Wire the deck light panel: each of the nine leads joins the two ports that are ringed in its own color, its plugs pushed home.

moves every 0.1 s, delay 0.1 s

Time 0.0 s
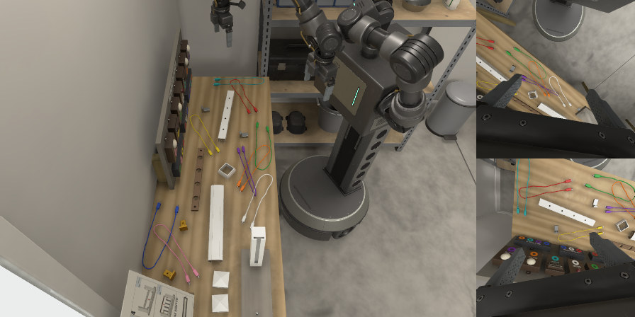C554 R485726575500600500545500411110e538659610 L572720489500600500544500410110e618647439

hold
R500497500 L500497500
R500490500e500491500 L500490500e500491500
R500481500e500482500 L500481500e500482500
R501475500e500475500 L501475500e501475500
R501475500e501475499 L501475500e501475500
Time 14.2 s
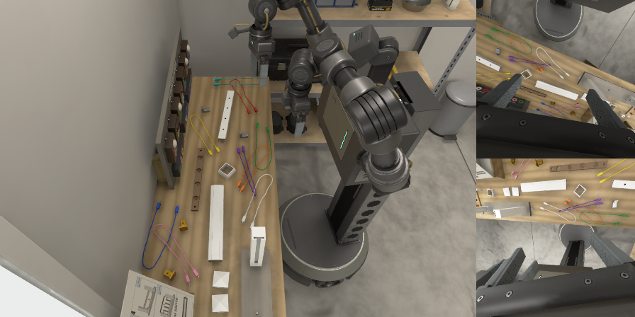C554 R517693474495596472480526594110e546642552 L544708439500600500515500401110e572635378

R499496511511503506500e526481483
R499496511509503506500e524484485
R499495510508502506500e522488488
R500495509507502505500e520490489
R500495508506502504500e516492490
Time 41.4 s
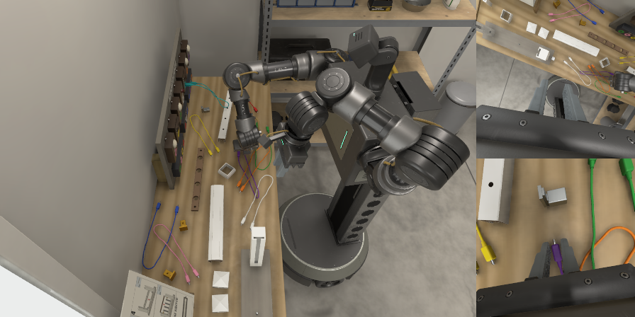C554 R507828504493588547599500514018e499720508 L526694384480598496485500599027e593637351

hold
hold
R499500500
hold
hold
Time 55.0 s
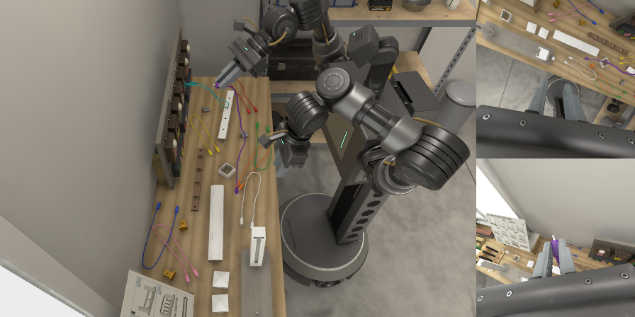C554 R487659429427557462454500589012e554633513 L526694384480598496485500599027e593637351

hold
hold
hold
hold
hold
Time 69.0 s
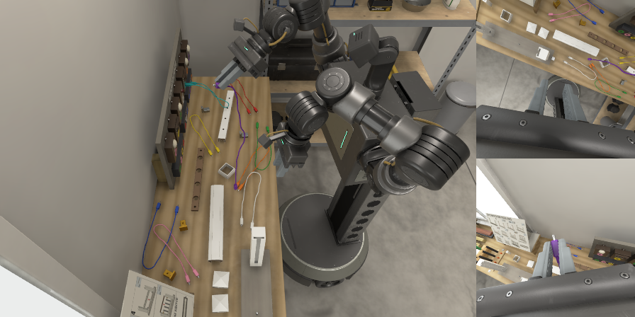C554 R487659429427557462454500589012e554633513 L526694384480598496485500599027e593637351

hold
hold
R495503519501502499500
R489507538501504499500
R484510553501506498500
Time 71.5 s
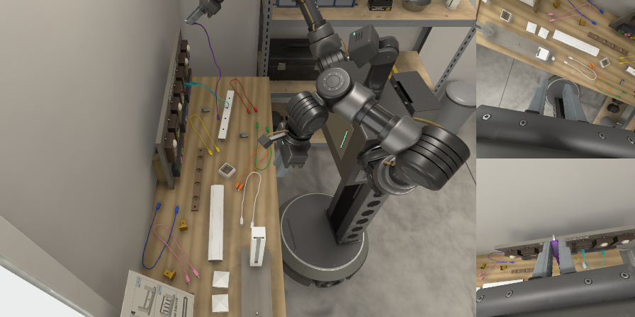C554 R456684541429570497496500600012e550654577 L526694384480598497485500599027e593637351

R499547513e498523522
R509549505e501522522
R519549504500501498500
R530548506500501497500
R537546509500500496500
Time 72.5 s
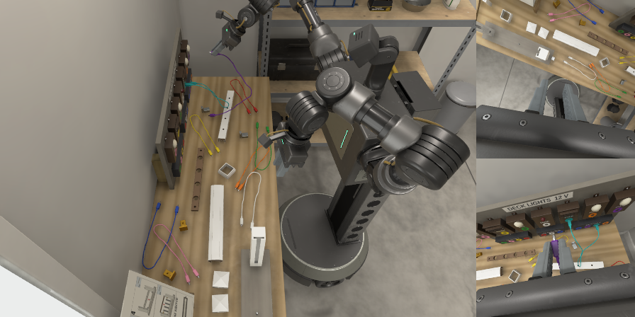C554 R476729553435576500499500600012e557679600 L526694384480598497485500599027e593637351

R494542541500500495500
R486539545500501495500
R483537546501501496500
R482536546501501497500
R482535545501500497500e504528507
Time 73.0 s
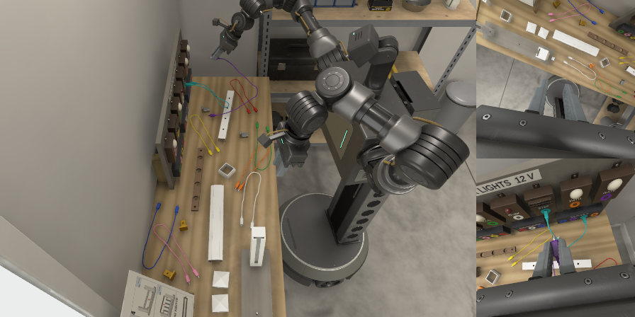C554 R473749573441581500500500600012e560699609 L526694384480598496485500599027e593637351

R482534545500501497500e501522504
R481533544500501497500e498518502
R480531542500501497500
R481529539500500497500
R480526537501500497500
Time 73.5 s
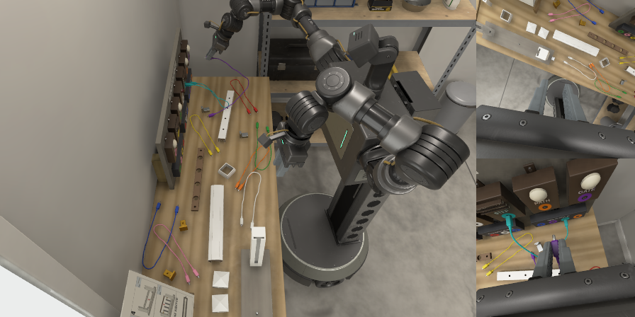C554 R464766595447585500501500600012e560709611 L526694384480598496485500599027e593637351

R480524535501500498500
R480523534500501498500
R480522532500501498500
R479517524
R478512514501500499500
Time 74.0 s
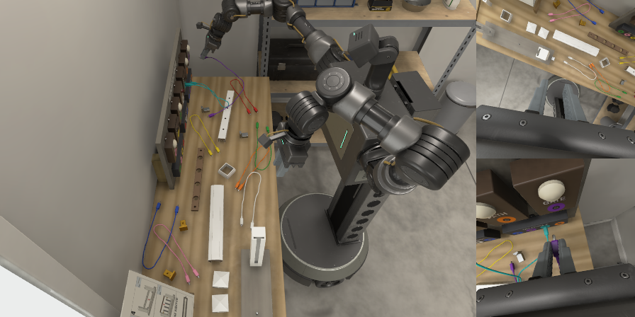C554 R457777611451587501502500600012e552709608 L526694384480598496485500599027e593637351

R484506505
hold
hold
hold
hold
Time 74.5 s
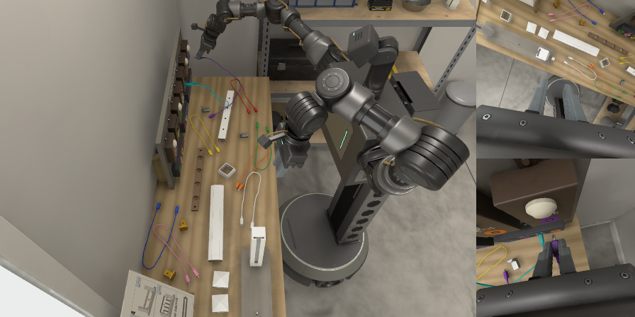C554 R451780615451587501502499600012e545708604 L526694384480598496485500599027e593637351

hold
hold
L500500499
hold
hold
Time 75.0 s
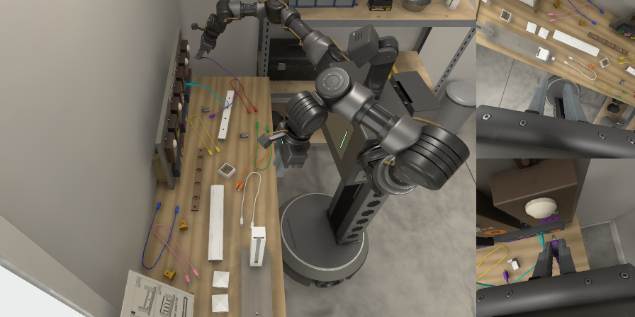C554 R451781615451587501502500600012e545708604 L526694384480598496485500599027e593637351

R493499499499500500500
R485499498
R481500498
R483500499
R487500500
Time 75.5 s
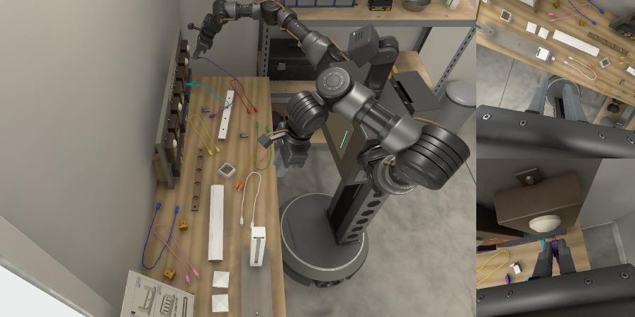C554 R445781614452587500502501600012e540708601 L526694384480598496485500599027e593637351

R491499500
R495499500
hold
hold
R493499500
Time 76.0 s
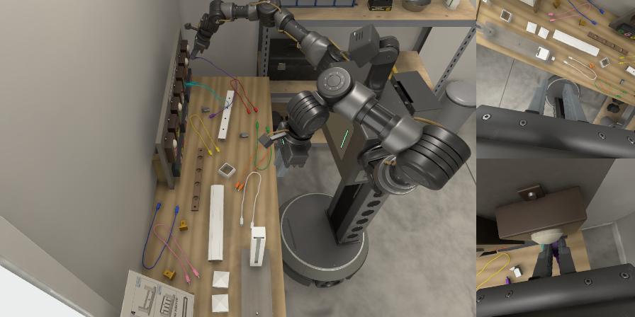C554 R443780614452588500502501600012e536708597 L527694384480598496485500599027e593637351

R488499500
R484499500
R483500500501500502500
R484500500
R486500500
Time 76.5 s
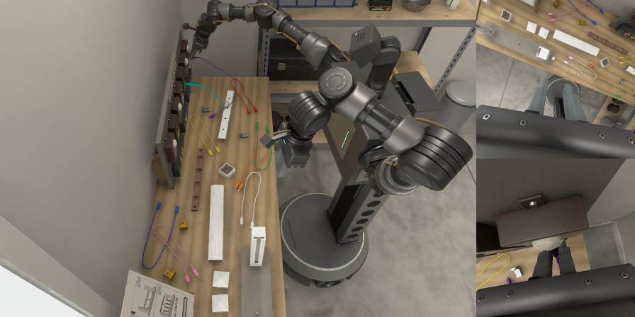C554 R442780614454589500502501600012e531708594 L528694383479598497485500599027e593637351

R491500501
R495500500
R498500500 L496501500
R500500500
R500500499
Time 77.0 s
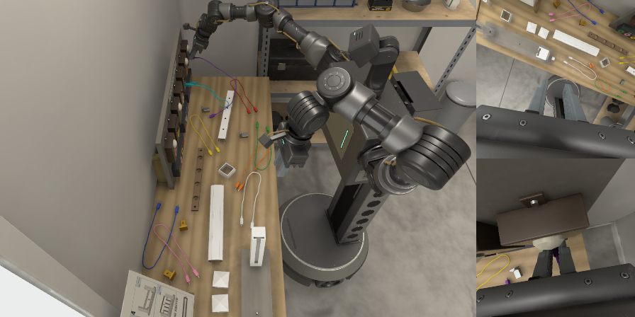C554 R442780614452588501502500600012e533708596 L527694384480598496485500599027e593637351

hold
R500500499 L499500500
R500499500
hold
L500500500
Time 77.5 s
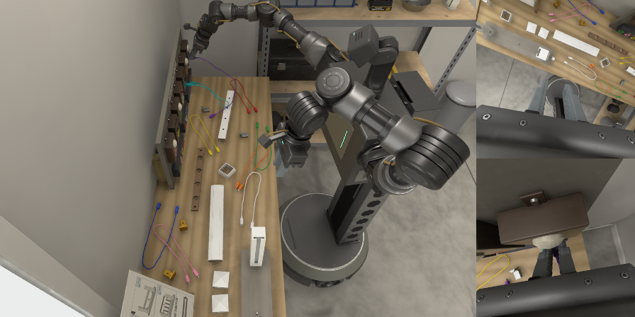C554 R442780614451587501502500600012e535708597 L526694384480598496485500599027e593636351

R500500500500500500514
hold
hold
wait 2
R499499498
L501500499
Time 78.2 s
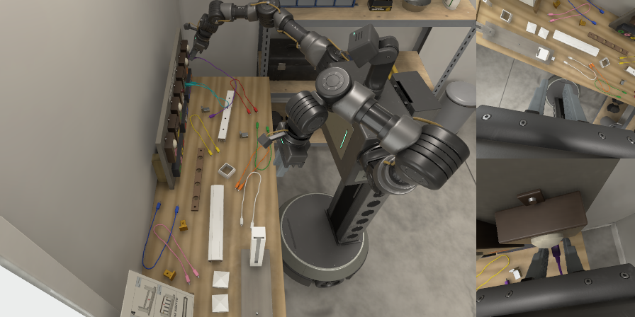C554 R442781615451587501502500600026e535708597 L526694384480598496485500599027e593636351

hold
hold
L500500500
hold
R501499500
R506491500
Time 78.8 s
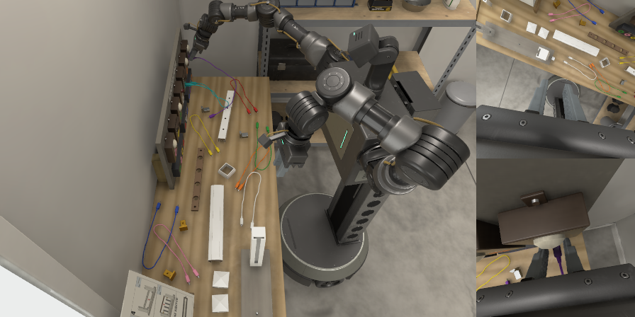C554 R442780614451587501502500600026e535708597 L526694384480598496485500599027e593637351

R513482499500499500500
R526478492499494502500
R536482484499489503500
R540490473499486505500
R538497464499484505500
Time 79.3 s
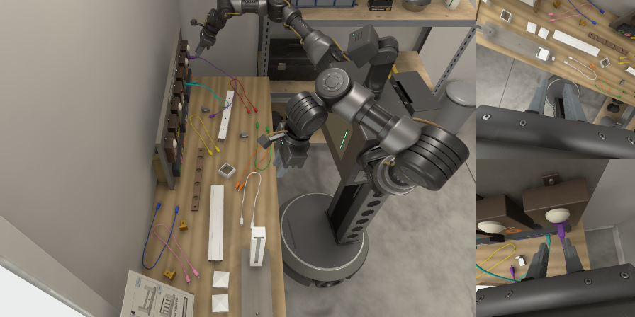C554 R452773610449586496493500600026e546707604 L526694383480598497485500599027e593637351

R533503458499484505500
R530505454499484504500
R528506453498485505500
R528506454498485504500
R529506455498484504500
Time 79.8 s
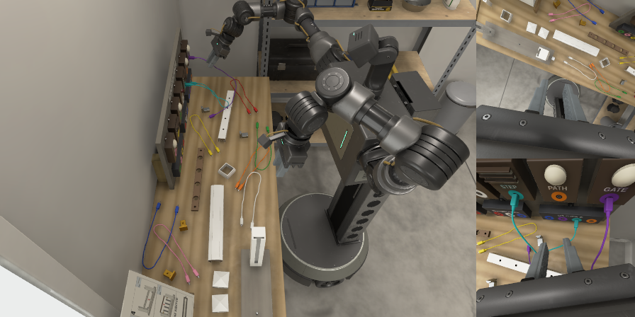C554 R467774589444581481468500595026e565715613 L526694383480598496485500599027e593637351

R528506455497484504500
R526507459497486504500
R521505466497489503500
R513503479498493502500
hold
